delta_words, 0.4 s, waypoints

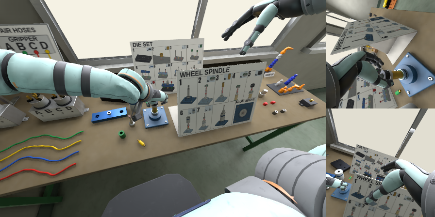R 190 107 313, -47 88 -3, -7 0 100, 81, tips 13 -10 103, 18 89 104, 3 90 105. L -15 359 315, -15 91 39, -94 -1 -35, 47, tips 15 -7 105, 20 -66 105, 6 -67 106. Base. Head -19 44. Camera 493, 3 78 62, 100 -4 0

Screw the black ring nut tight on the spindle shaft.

R left 3 down 1 away 6 tipaway 0t500500500i500500500 L left 9 up 3 away 13 tipaway 0 open 2t497498499i500498500m500498500 B500501500
